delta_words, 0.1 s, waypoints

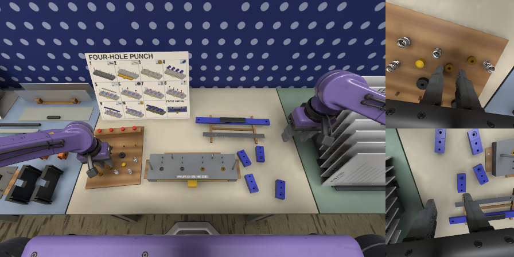R 323 500 291, 0 100 0, -100 0 -1, 46. L -335 666 267, 0 100 0, -98 0 -18, 24. Base. Head 0 57. Camera 718, 0 84 54, 100 0 0

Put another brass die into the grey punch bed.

R left 1 ccw 1 L down 28 ccw 8 B500500500 E503498
